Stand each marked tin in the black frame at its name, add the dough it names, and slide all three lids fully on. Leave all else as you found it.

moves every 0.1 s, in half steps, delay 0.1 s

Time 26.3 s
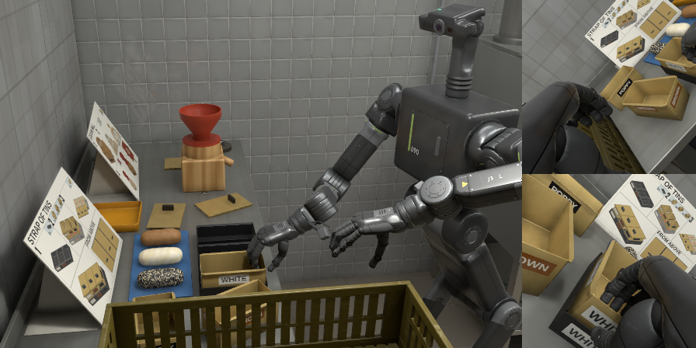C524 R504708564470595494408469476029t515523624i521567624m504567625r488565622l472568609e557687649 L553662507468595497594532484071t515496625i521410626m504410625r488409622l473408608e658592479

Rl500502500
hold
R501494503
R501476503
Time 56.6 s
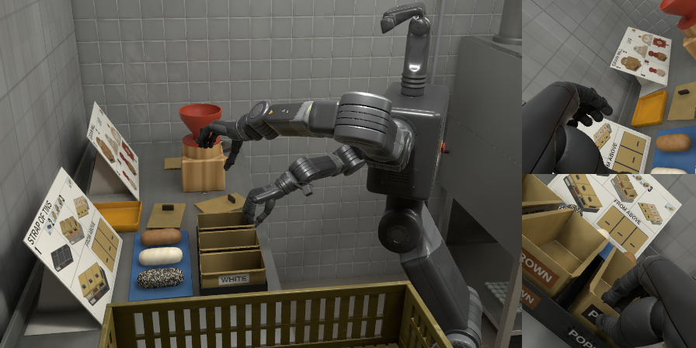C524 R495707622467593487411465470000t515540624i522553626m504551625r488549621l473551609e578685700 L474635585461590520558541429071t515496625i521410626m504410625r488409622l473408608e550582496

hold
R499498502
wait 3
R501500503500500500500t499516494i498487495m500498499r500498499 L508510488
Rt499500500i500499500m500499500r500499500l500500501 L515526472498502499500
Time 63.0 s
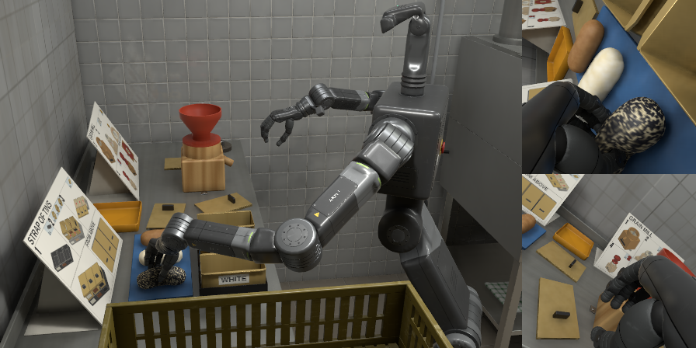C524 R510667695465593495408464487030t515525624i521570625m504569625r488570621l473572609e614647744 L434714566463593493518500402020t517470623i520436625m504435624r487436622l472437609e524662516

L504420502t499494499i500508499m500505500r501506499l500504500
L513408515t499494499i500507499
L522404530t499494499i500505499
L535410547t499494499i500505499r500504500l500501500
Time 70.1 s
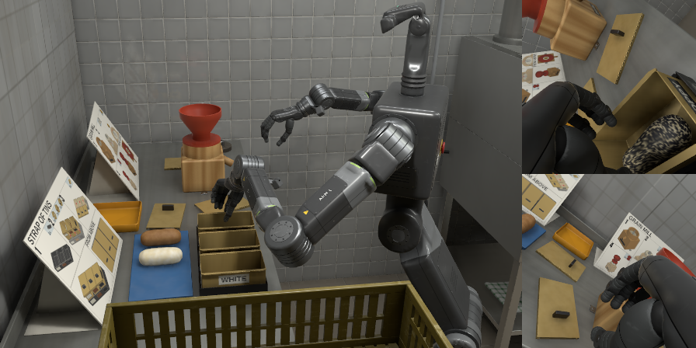C524 R511667695464593495408464487030t515525624i521570625m504569625r488570621l473572609e614647744 L474696621464593494517500401045t514485624i521430625m504420626r488431622l472429609e519667529

L406484441501492487500t500504501i500495501m500499500
L402498439503494488500t499512504i500491503m500496502
L404512440502498490500t498521506i501487503m500494502
L405518443502500490500
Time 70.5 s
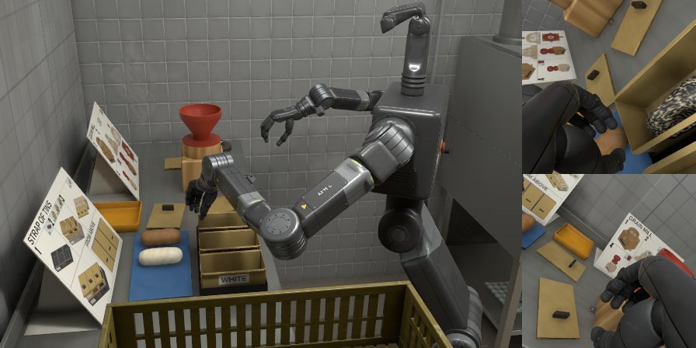C524 R511667695464593495408464487030t515525624i521570625m504569625r488570621l473572609e614647744 L455693610473596494521499402030t515474624i521430625m504428625r488428622l473425609e516661527

L407526444504504491500i500498500
L409532445503504493500
L423534451503504495500
L438532458500504496500
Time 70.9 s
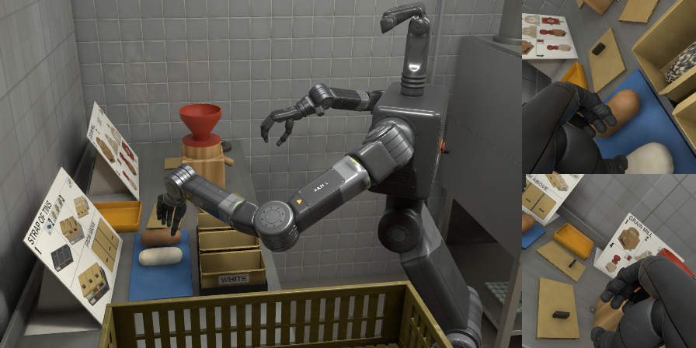C524 R510667695465593495408464487030t515525624i521570625m504569625r488570621l473572609e614647744 L434700598480598497519500402035t514478625i521428626m504428625r488427622l473425609e510658534

L461526471499504497500
L477516483
L491506491500500500500
hold
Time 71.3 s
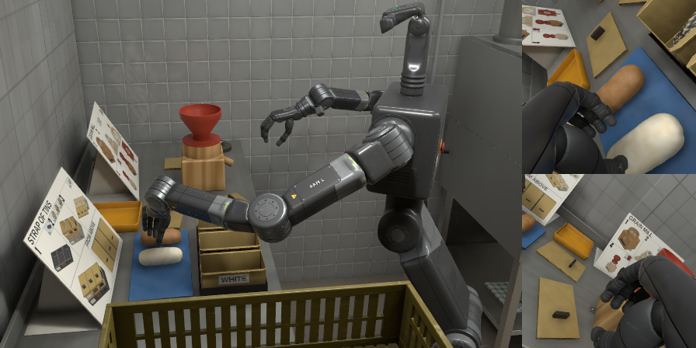C524 R510667695464593495408464487030t515525624i521570625m504569625r488570621l473572609e614647744 L428705593482598497517500401035t514478625i521428626m504428625r488427622l473425609e508657539

hold
L502498501
hold
hold
hold
L502498501
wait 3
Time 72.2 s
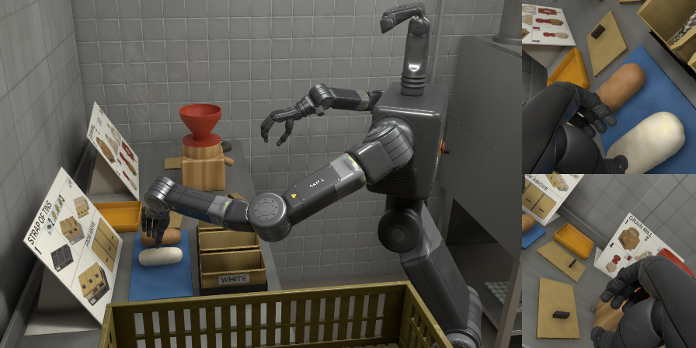C524 R511667695465593495408464487030t515525624i521570625m504569625r488570621l473572609e614647744 L428705593482598497517500401035t514478625i521428626m504428625r488427622l473425609e508657540

L503504499t501505500i500495500m500495500r500495500l500495500
L505510498t501511500i500490500m500490500r500490499l500490500
L506514496t500516500i500485500m500485500r500487500l500485499
L504516495t500514500i500487500m500486500r500486500l500488499
L504526495m500491500l500493499
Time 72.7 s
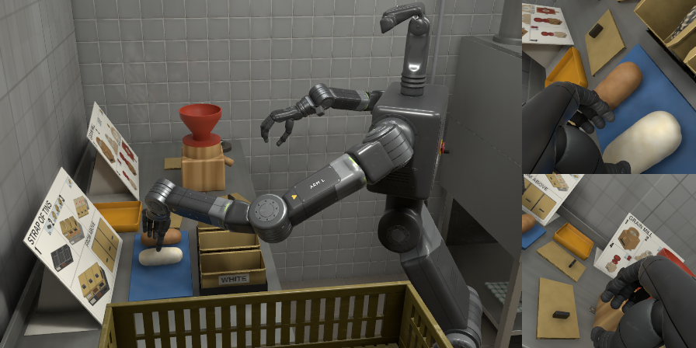C524 R510667695465593495408464487030t515525624i521570625m504569625r488570621l473572609e614647744 L428707593482598497517500401054t515487625i521418626m504419625r488418622l473415609e508658540

L503538497l500497499
L503540499
L502532501t500501500
L503518499499500502500
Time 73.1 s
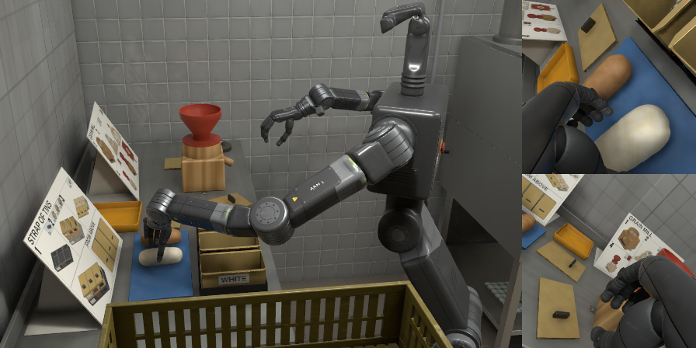C524 R511667695465593495408464487030t515525624i521570625m504569625r488570621l473572609e614647744 L428714593482598497517500401071t515496625i521410626m504410625r488409622l473409609e509660541

hold
hold
hold
hold
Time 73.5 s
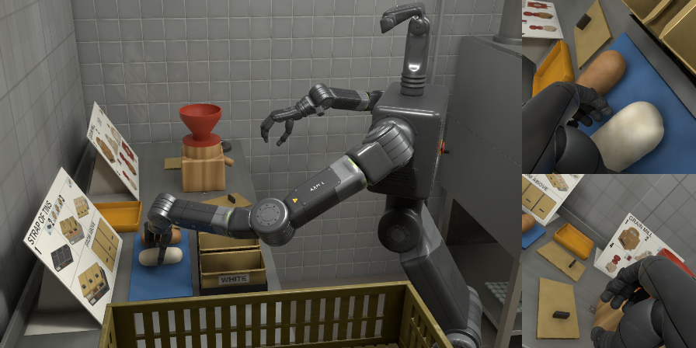C524 R511667695464593495408464487030t515525624i521570625m504569625r488570621l473572609e614647744 L429717593481598497517500401072t515497625i521410626m504410625r488409622l473409609e510661542

Lt500498500i500501500m500503500r500502500l499502501
Lt500493500i500507500m500508500r500507500l499508500
Lt500489500i500510500m500512500r500511500l500511500
Lt500489500i500510500m500512500r500511500l500510499
Lt500490500i500511500m500512500r500512500l500510500
Lt500490500i500512500m500511500r500512500l500505500
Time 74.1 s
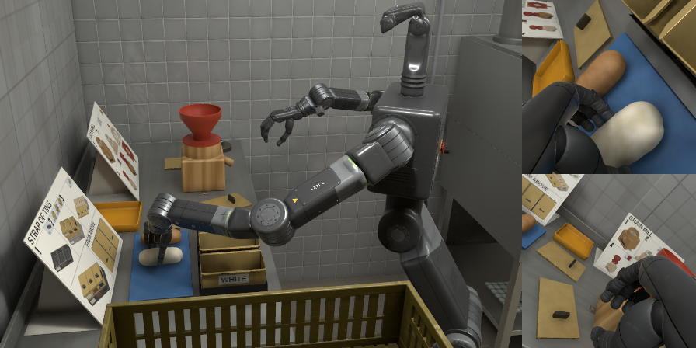C524 R511667695465593495408464487030t515525624i521570625m504569625r488570621l473572609e614647744 L429717593481598497517500401053t515488625i521419626m504421625r488419622l473421609e510661542

Lt500490500i500506500m500506500r500506500l500506500
Lt500494499i500507499m500506499r500505499
Lt501486497i500510498m500506498r500506499l500507500
Lt502472493i499518496m500510497r500507500l500506500
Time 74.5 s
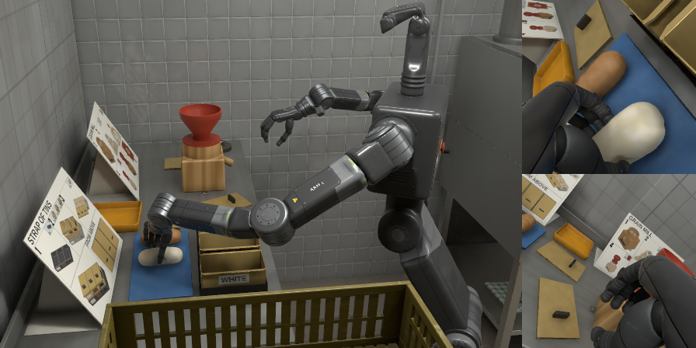C524 R511667695464593495408464487030t515525624i521570625m504569625r488570621l473572609e614647744 L429716593481598497517500401042t515484625i521426626m504427626r488429622l472428609e510661542

Lt503462487i499522493m501512496
Lt503465488i499521494m501512497r500505500l500503500
L503494499t502472491r500506499l500504500
L501476498t501482494i500514496m500508498r500507499l500504500
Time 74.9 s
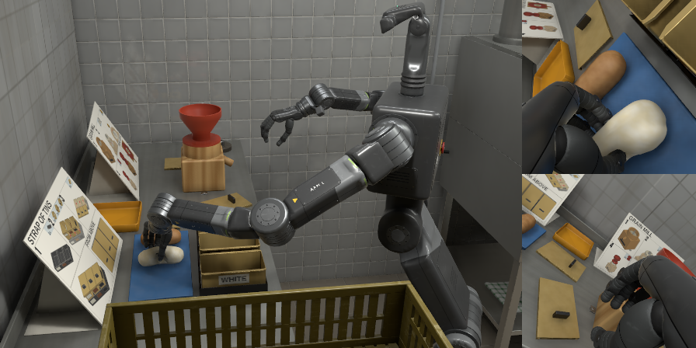C524 R511667695464593495408464487030t515525624i521570625m504569625r488570621l473572609e614647744 L429717593481598497517500401021t516470622i520435624m504434624r487433622l472434609e510661542

L500454500t500487497i500512498m500507499r500507499l500504500
L500430500500500500500t500491498i500509498m500506499r501507499l500504500
L505418498t499493499i500508499m500505500
L518406491t499493499r501507499l500503500
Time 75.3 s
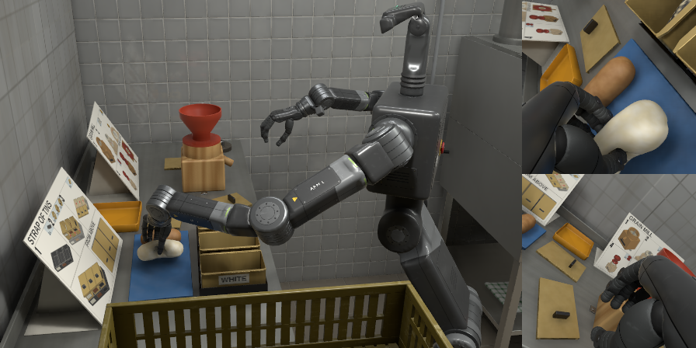C524 R510667695465593495408464487030t515525624i521570625m504569625r488570621l473572609e614647744 L428709593481598496517500401022t517473624i521436626m504437625r487438622l472439609e509659539

L534400483t499494499i500506499e506472448
L555402472t499493499l500502500e517472429
L569416466501498498500t499493499e527474422
L584434457t499494499i500505499
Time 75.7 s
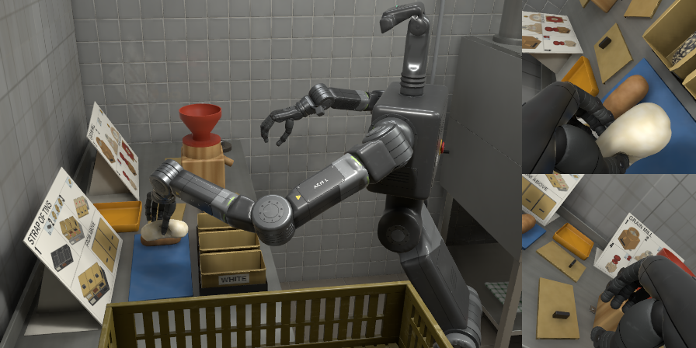C524 R510667695465593495408464487030t515525624i521570625m504569625r488570621l473572609e614647744 L436688589481598496517499401025t516478625i521437626m504439626r487442622l472442609e512653525

L594450453m500502500
L603474448i500504499
L605488445t499493499
L603500444r500503499l500501500
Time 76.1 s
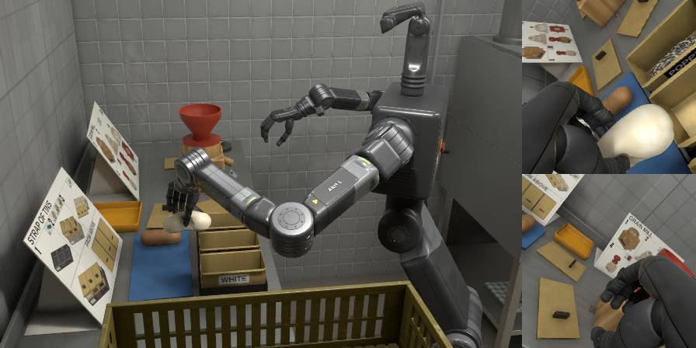C524 R510666695464593495408464487030t515525624i521570625m504569625r488570621l473572609e614647744 L453680580481598496518500402026t516479625i521437626m504439626r487442622l472443609e521649510

L603506444
L596508450501502498500t499494499
L585508455501504498500
L562506467
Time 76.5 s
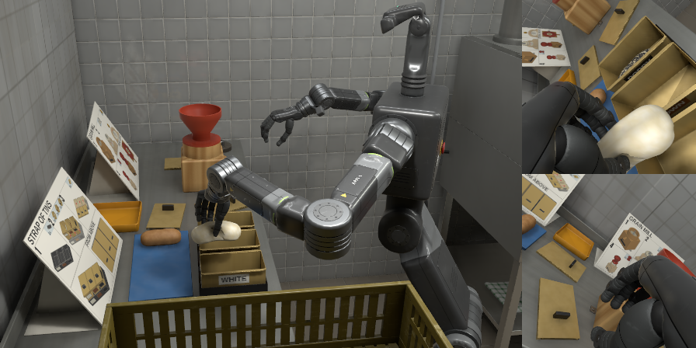C524 R511666695464593495408464487030t515525624i521570625m504569625r488570621l473572609e614647744 L474681569481598496518500402026t516479625i521437626m504439626r487443622l472444609e538635492

L538502480500502500500
L517500492
hold
L498498499
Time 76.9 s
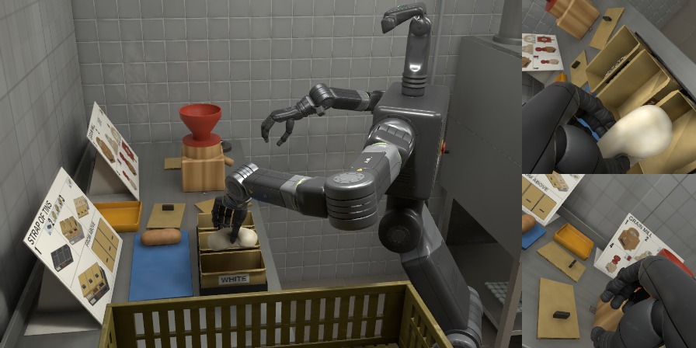C524 R511666695464593495408464487030t515525624i521570625m504569625r488570621l473572609e614647744 L483682564481598497516500401026t516480625i521437626m504439626r487443622l472444609e546618487

hold
hold
L500510500
L497526501
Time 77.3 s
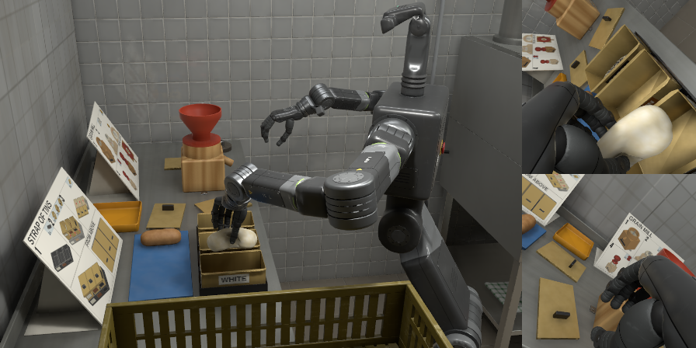C524 R511666695464593495408464487030t515525624i521570625m504569625r488570621l473572609e614647744 L483682564481598497516500401026t516480625i521437626m504439626r487443622l472444609e546618487

L498546499
L500560500
L502568501
L504568502
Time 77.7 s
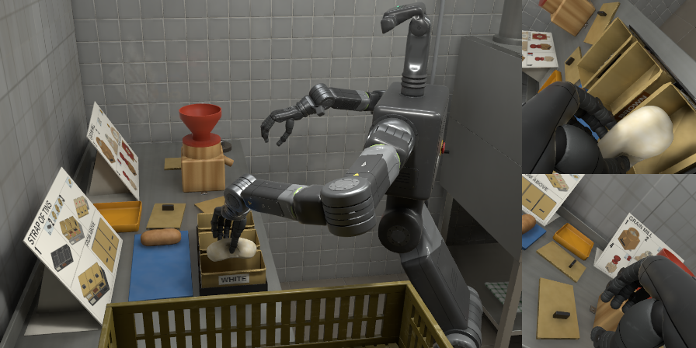C524 R511666695464593495408464487030t515525624i521570625m504569625r488570621l473572609e614647744 L482691563481598497516500401026t516480625i521437626m504439626r487443622l472444609e544623488

L504558502
L504548502
L505536503
L505526503
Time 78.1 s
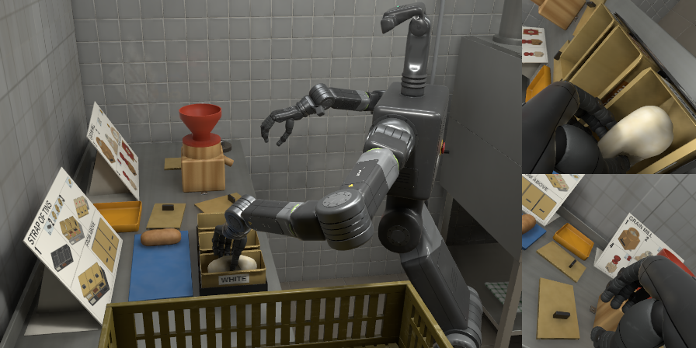C524 R511666695464593495408464487030t515525624i521570625m504569625r488570621l473572609e614647744 L483704564481598497516500401026t516480625i521437626m504440626r487443622l472444609e543630489

L502512501
hold
hold
L502498501
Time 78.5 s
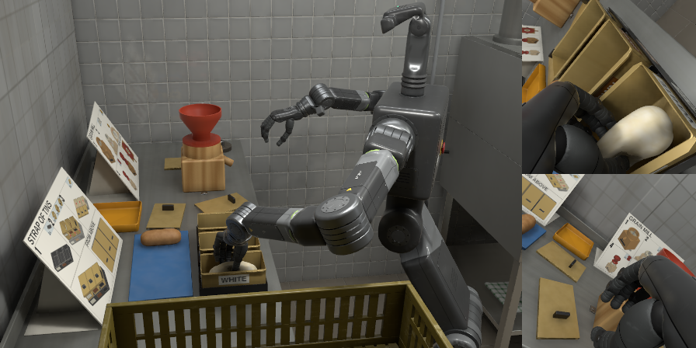C524 R511666695464593495408464487030t515525624i521570625m504569625r488570621l473572609e614647744 L483708564481598497516500401026t516479625i521437626m504440626r487443622l472444609e543632489

L502500501
Lt499495499i500500499m500498499r500498500l500495501
L500498500t499498500i500495500m500492500r500491500l499491501
Lt499500499i500491499m500492499r501489499l500485500
Li500492500m500490500l501489500
Lm500489500r500491500l501492499
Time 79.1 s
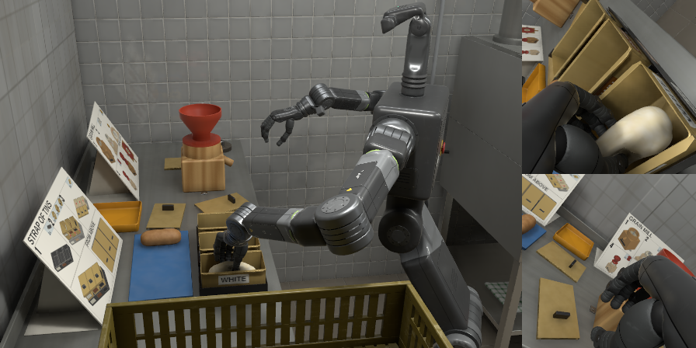C524 R511666695464593495408464487030t515525624i521570625m504569625r488570621l473572609e614647744 L483708563481598497516500401027t515476625i521433626m504436625r487436622l471435610e543632489

Lt499505500i500498500m500487501l501495500
Lt499506500m499486501
Lt499508500m499485501
Lt498510500m499485501
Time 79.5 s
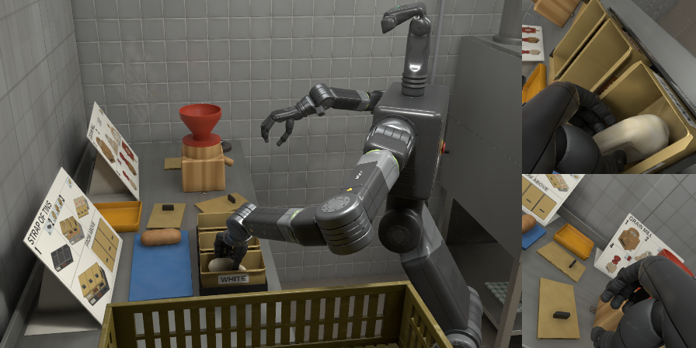C524 R511666695464593495408464487030t515525624i521570625m504569625r488570621l473572609e614647744 L483708563481598497516500401027t516473623i521428625m504434624r487428622l473426610e543632489

L501500503498502499500t498511501m500484502
Lt498513501m500482502
Lt498515501m500481502
Lt498516501m500480503
Lt498517501m500479503
Lt498518501m500478503
Lt498520501m500477502
Lt498521500m500477502
Lt498522500m500476502
Lt498523500m500475502
Lt497525500m500474501
Lt497526500m500473501
L501498503t497527500m500472501
L501480503t497528500m500470502
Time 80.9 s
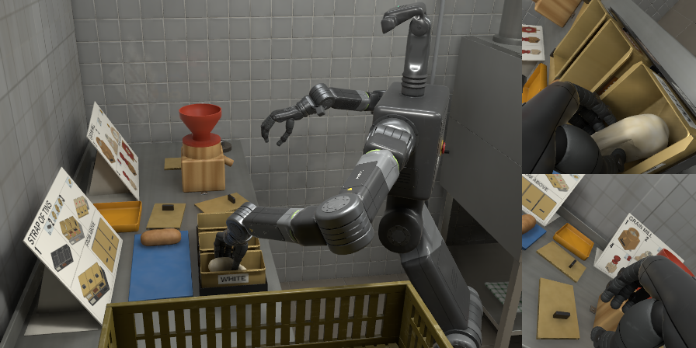C524 R511666695464593495408464487030t515525624i521570625m504569625r488570621l473572609e614647744 L483707563481598497517501401026t516471623i521427625m504433624r487428622l473425610e543632489

L501462503t497529500m500469501
L495442506t498520500m500484502r500501500
L487440514496502500500t501491499i500505499m500509499r500506500l500506500
L461444537495500502500t503469496i499511498m500523498
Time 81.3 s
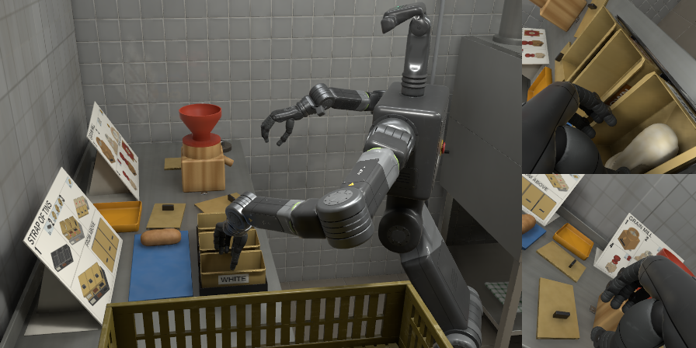C524 R511666695464593495408464487030t515525624i521570625m504569625r488570621l473572609e614647744 L482697565481598496516499401054t514490624i521428625m504415626r487429622l473427610e543629489

L435460560496500505500t504456489i499517496m500522496r500498500l500499499e451594544
L420480573499500506500t500504501i500496501m501500500
L416490576501500507500t499512503i500491502m500496501
L419502575503500508500t499521506i501488503m500494502l500498500
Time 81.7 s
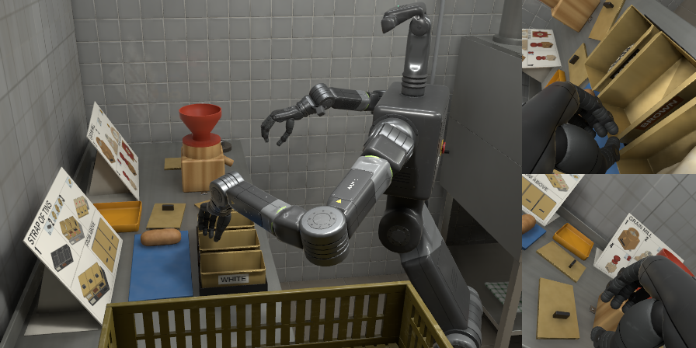C524 R511666695464593496408464487030t515525624i521570625m504569625r488570621l473572609e614647744 L467692578478597495516499401025t515471623i521432625m504429625r487428622l473426609e532648500

L419506575502500510500
L421512576498498510500
L423516577496498509500
L422520578498498510500
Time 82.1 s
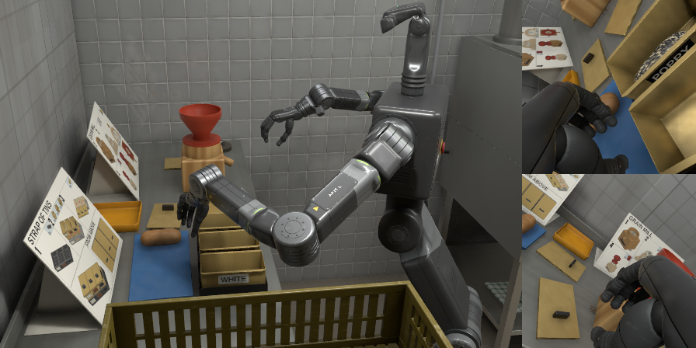C524 R511666695465593495408464487030t515525624i521570625m504569625r488570621l473572609e614647744 L452694592473596495516499401035t515478624i521428626m504428625r487427622l473425609e522656514

L424522575498500510500
L425524576499500511500
L427526577499500511500
L432528570500498509500
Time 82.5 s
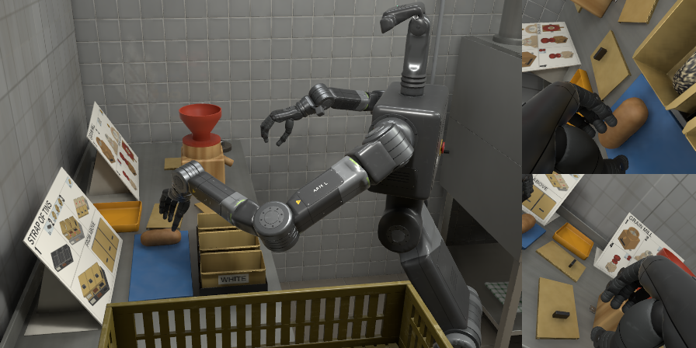C524 R510667695465593495408464487030t515525624i521570625m504569625r488570621l473572609e614647744 L436699608468594494517499401035t515478624i521428626m504428625r487427622l473425609e512660534

L440526558500498509500
L455522541
L471516524
L486508507
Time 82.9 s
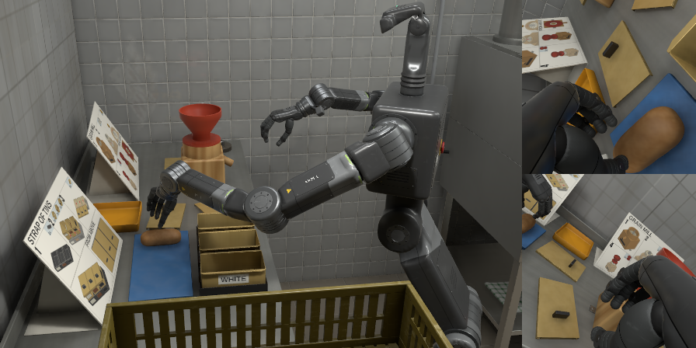C524 R510667695465593495408464487030t515525624i521570625m504569625r488570621l473572609e614647744 L424704620464593493517499401035t515478624i521428626m504428625r487427622l473425609e506659553

hold
L499500497501500503500
L501500498
hold
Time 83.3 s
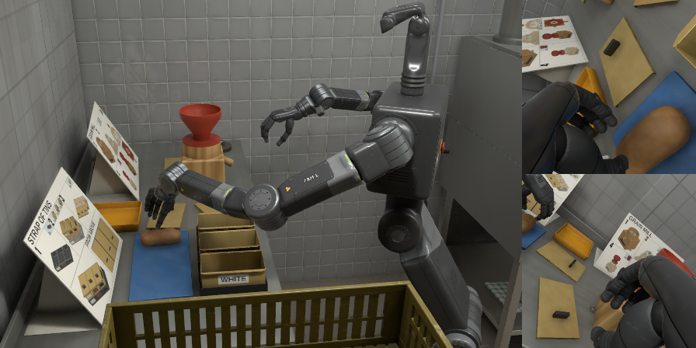C524 R511666695464593495408464487030t515525624i521570625m504569625r488570621l473572609e614647744 L423705621463593493517500401035t515478624i521428626m504428625r487427622l473425609e506659556

Lt500502500i500498500m500498500r500498500l500498500
L503504497t500508500i500492500m500493500r500493500l500494500
L504510495t500513500i500487500m500487500r500488500l500487500
L507514494t500516500i500484500m500484500r500486500l501488500
L507516494r500488500
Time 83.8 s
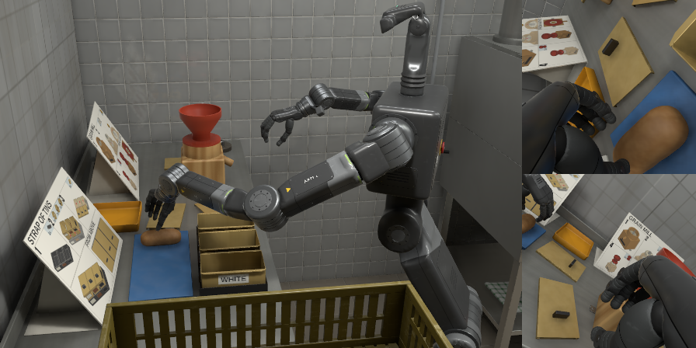C524 R511667695465593495408464487030t515525624i521570625m504569625r488570621l473572609e614647744 L423706620463593493517500401049t515485625i521421626m504421626r487421622l472419609e506660556

L506526496
L504538495l499497499
L503540497l499497499
L503534499
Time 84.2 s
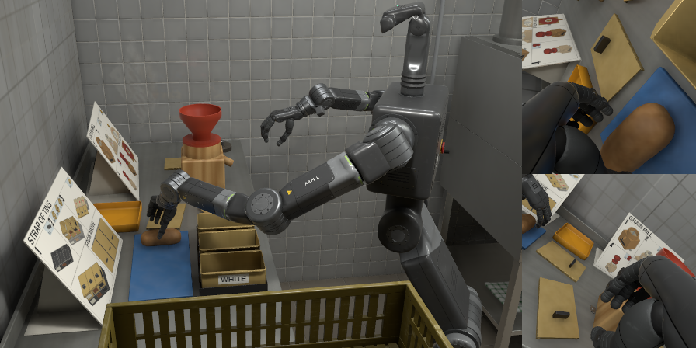C524 R511667695464593495408464487030t515525624i521570625m504569625r488570621l473572609e614647744 L424713620463593493517500401072t515496624i521410626m504410625r487409622l473410609e508663556

L501518498
hold
hold
hold
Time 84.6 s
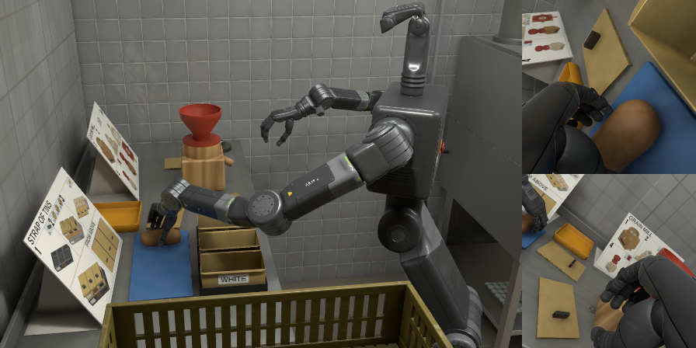C524 R511667695464593495408464487030t515525624i521570625m504569625r488570621l473572609e614647744 L424717620463593493517500401072t515497624i521410626m504410625r487409622l472408608e508663557

L503498499
hold
Lt500495500i500504500m500506500r500505500l500509501
Lt500489500i500509500m500511500r500511500l500514501
Lt500488500i500510500m500512500r500512500l500514501
Lt500489500i500510500m500512500r500512500l500512500
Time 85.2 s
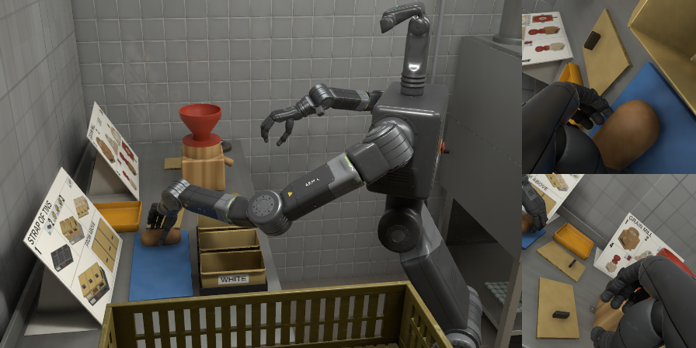C524 R511667695464593495408464487030t515525624i521570625m504569625r488570621l473572609e614647744 L424717620463593493517500401058t515490625i521416626m504417626r487416622l472419609e508664557

Lt500490500i500511500m500512500r500512500l500505500
Lt500490500i500512500m500506500r500505500l500504500
Lt500490499i500507499m500507499r500506500l500502500
Lt500499499m500503499r500505500l500504500
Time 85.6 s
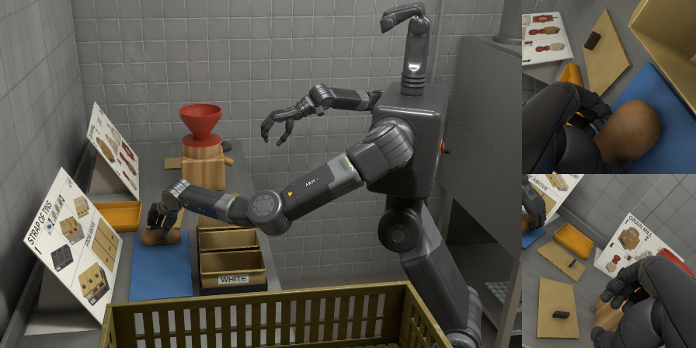C524 R511667695464593495408464487030t515525624i521570625m504569625r488570621l473572609e614647744 L424717620463593494517500401042t515484625i521426626m504426626r487428622l472427609e508664557

Lt501485497i499511498m500508498r500507500l500506500
Lt502471492i499518496m500511497
Lt504461488i499522494m501513496
Lt503464488i499520494m501512497r500504499l500503500
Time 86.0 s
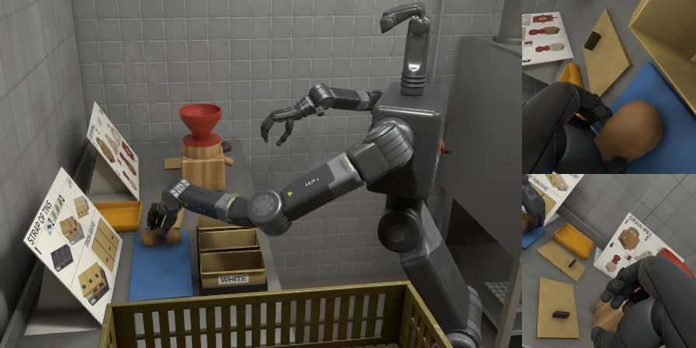C524 R511667695464593495408464487030t515525624i521570625m504569625r488570621l473572609e614647744 L424717620463593494517500401026t516474623i521434625m504432625r487433622l472433609e508664557

Lt502473491i499516495r500506499l500504500
Lt501482495i500513497r500507499l500504500
L501488498t500488497i500510498m500507499r501507500l500504500
L501468498t500492498i500508499r501506500l500503500
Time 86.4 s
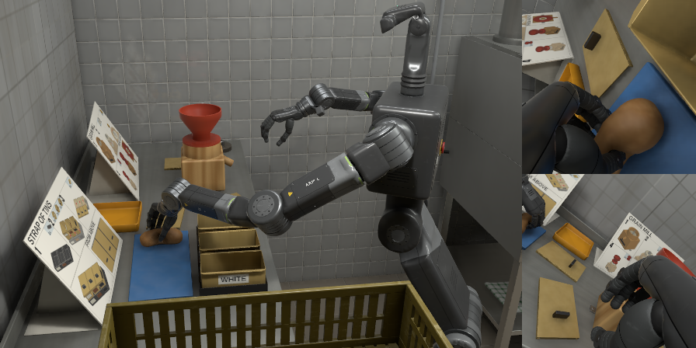C524 R511667695464593495408464487030t515525624i521570625m504569625r488570621l473572609e614647744 L424716620463593493517500401021t516471623i521436625m505435625r487437622l472438609e508663557

L501444498t500493499i500507499r501506499l500503500
L501424498t499493499i500506499m500505499l500503500
L511414494t499494499i500505499r500505499
L527404488500502500500t499493499m500503500e492474455
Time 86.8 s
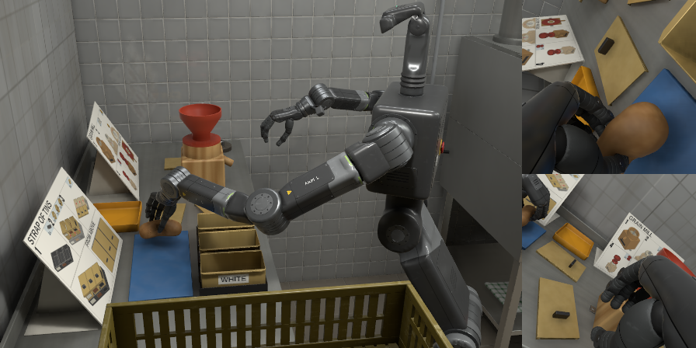C524 R510667695465593495408464487030t515525624i521570625m504569625r488570621l473572609e614647744 L424705620463593493517500401025t516477625i521436626m504437625r487440622l472441609e507661554

L545406479t499493499e499476440
L560408470t499494499
L575418462i500504499l501501500
L586436456r500503499
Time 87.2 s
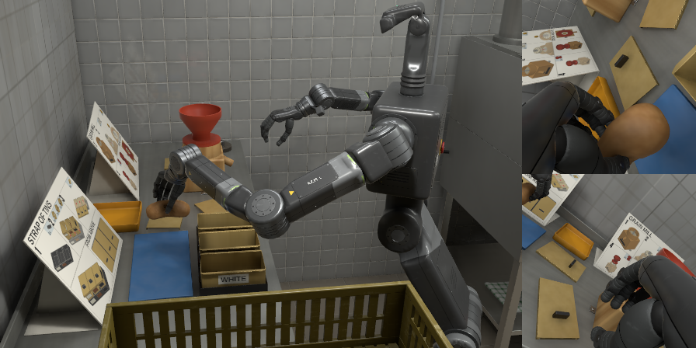C524 R511666695464593495408464487030t515525624i521570625m504569625r488570621l473572609e614647744 L436685614462592494516500401026t516478625i521437626m504438626r487442622l472442609e508656539

L595458451
L601480452501502498500t499493499i500503500
L605498449
L608506448t499494499
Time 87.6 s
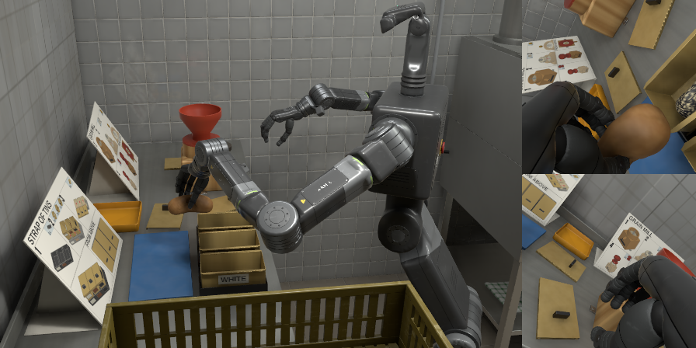C524 R511667695465593495408464487030t515525624i521570625m504569625r488570621l473572609e614647744 L453680606462592494516500401026t516479625i521436626m504438626r487442622l473443609e513656526

L600508449t499493499r501503499l500501500
L592508454m500503499
L575508462
L550504473
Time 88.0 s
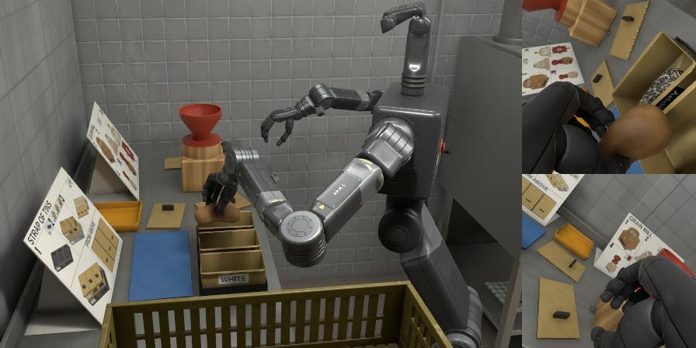C524 R511666695464593495408464487030t515525624i521570625m504569625r488570621l473572609e614647744 L473682595463593494515500401026t516479625i522436626m504438626r487443622l473444609e525653508

L526502486i499504499
L511500496
hold
hold
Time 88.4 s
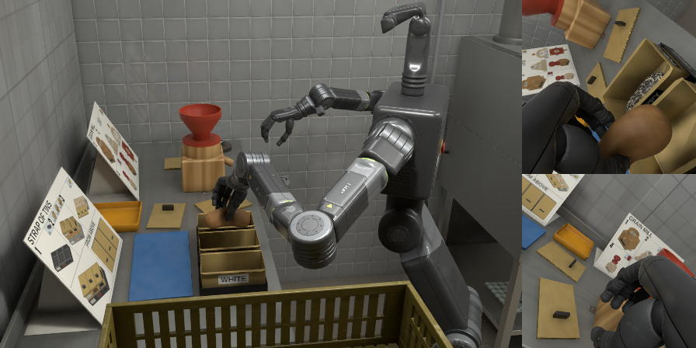C524 R511666695464593495408464487030t515525624i521570625m504569625r488570621l473572609e614647744 L478682593463593494515500401026t516479625i521437626m504439626r487443622l473444609e530650502

hold
hold
L503510499
L504526502
L504548500
